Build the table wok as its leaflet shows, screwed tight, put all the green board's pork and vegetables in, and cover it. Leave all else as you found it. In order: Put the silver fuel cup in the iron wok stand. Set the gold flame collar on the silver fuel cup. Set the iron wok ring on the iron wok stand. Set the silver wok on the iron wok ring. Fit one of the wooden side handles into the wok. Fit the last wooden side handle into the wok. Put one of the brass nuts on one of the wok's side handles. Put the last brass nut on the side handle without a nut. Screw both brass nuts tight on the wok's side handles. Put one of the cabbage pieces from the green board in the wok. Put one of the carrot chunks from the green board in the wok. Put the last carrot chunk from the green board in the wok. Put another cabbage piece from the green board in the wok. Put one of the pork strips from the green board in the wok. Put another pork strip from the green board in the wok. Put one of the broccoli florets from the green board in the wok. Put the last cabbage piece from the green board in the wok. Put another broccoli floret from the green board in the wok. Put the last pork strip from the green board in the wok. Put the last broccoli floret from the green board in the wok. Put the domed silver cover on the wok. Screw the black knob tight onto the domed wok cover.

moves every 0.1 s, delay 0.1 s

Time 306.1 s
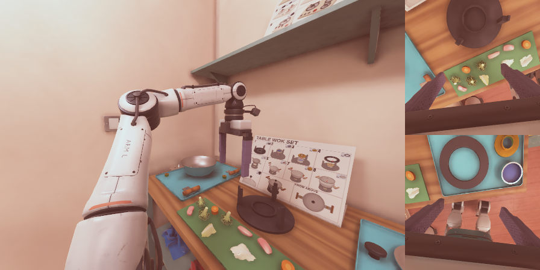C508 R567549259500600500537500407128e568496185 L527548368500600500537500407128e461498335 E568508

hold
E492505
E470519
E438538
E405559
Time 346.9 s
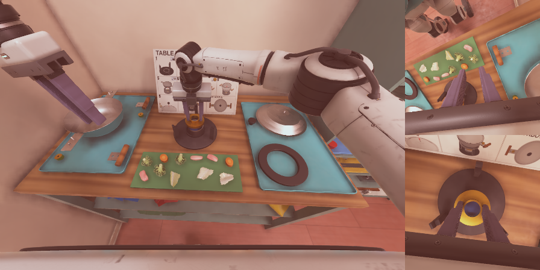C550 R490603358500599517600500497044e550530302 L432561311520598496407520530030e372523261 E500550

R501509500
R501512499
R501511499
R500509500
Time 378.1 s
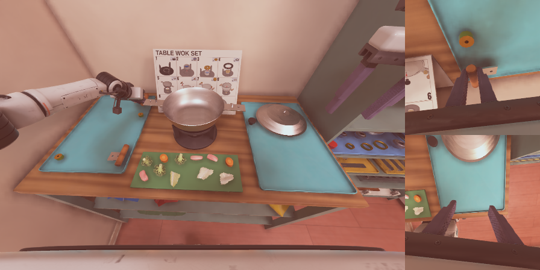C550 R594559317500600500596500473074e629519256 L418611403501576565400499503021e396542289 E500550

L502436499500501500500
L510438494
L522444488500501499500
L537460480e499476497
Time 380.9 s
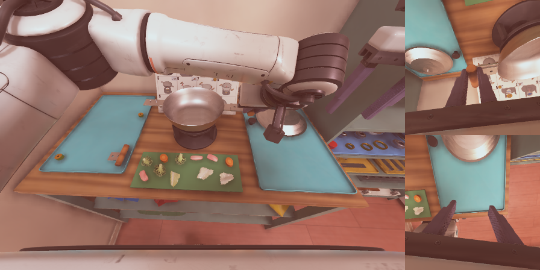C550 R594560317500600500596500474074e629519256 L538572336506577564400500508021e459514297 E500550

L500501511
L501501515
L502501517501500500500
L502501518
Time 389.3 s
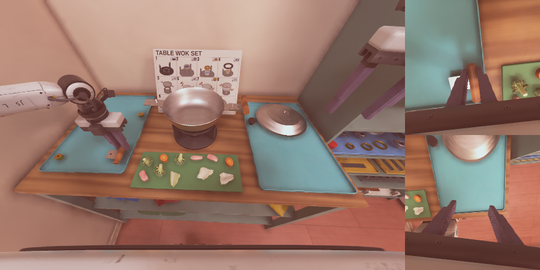C550 R594559317500600500596500473074e629519256 L417615328500600500600500501021e375531268 E500550

L500470500499466500500
L500472500500461500500
L500474500500459500500e501488499
L501474500499458500500e502487500
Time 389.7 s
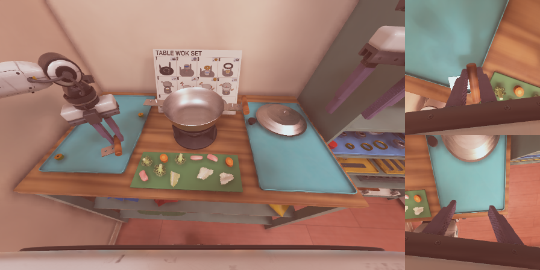C550 R594559317500600500596500473074e629519256 L417602328500600501586500551021e374527267 E500550

L502474502499458500500e503490502
L504474503500459500500e503491502
L505475504500459500500e505489504
L507476506500458500500e507488506
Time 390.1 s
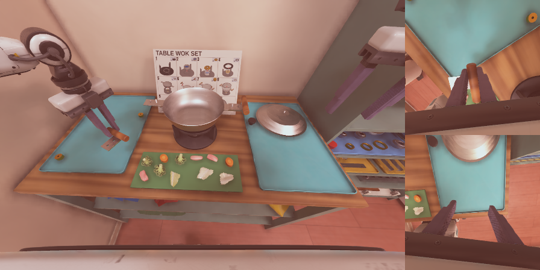C550 R594560317500600500596500474074e629519256 L418592329500600500546500589021e375522267 E500550

L510477508500458500500e509488508
L512478510500459500500e511488510
L514481511500459500500e513488512
L516483513500459500500e515488513
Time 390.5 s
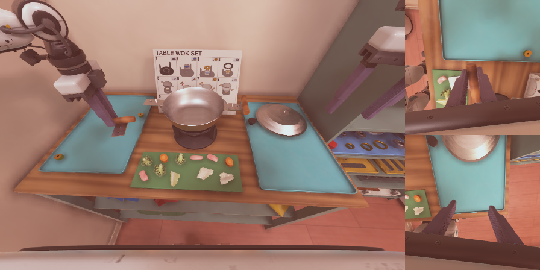C550 R594560317500600500596500473074e629519256 L423581333500600500478500597021e379517271 E500550

L517486513500458500500e516488513
L517487514500458500500
L518488515501459500500
L519490515501459500500
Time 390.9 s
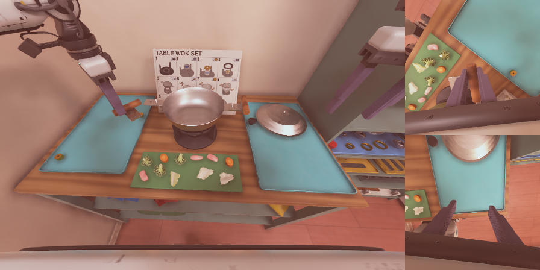C550 R594560317500600500596500473074e629519256 L430575339500600499424500565021e386512277 E500550

L519491515500460500500
L517492514500463500500
L514497512501475500500
L511502509501488500500
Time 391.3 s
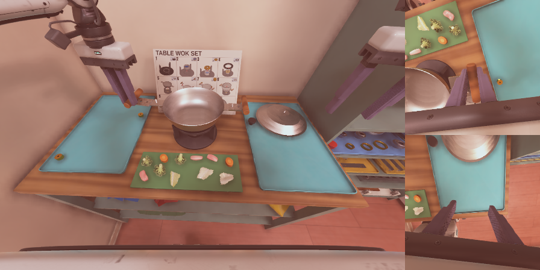C550 R594560317500600500596500474074e629519256 L438571345500600499401500515021e395508283 E500550

L506503505
hold
hold
hold
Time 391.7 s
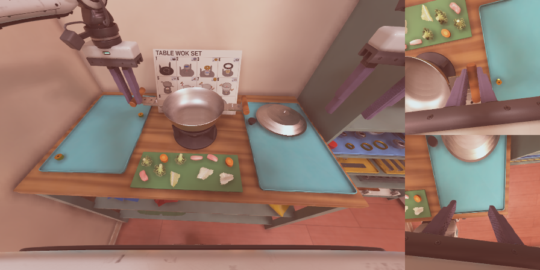C550 R594560317500600500596500474074e629519256 L440572347500600500400500509021e398508285 E500550

L500500506
L501500513
L501501517
L501502518
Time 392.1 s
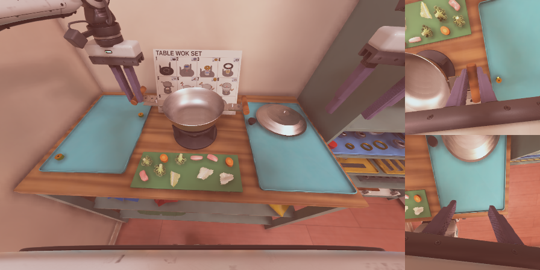C550 R594560317500600500596500473074e629519256 L441572350500600500400500509021e400509286 E500550

L501505514
L501508509e506501504
L500509505
L500508502
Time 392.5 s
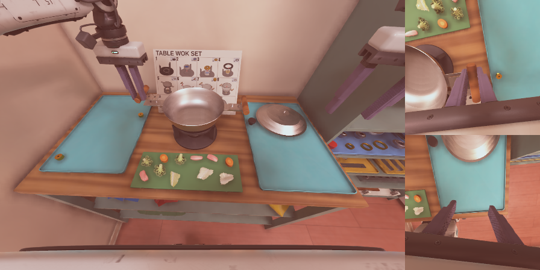C550 R594560317500600500596500474074e629520256 L441575356500600500400500509021e405511290 E500550

L500508500
L500508499
L500508500
L499507500
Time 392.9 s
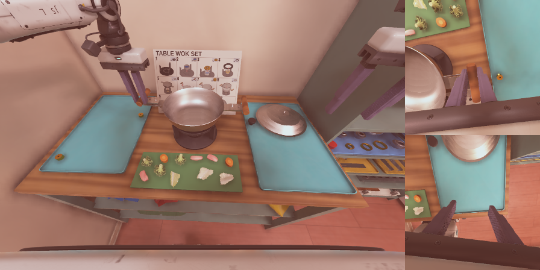C550 R594560317500600500596500474074e629520256 L441579356500600500400500509021e405512290 E500550

L500504500
L500501500
hold
hold
L500500500500500500517
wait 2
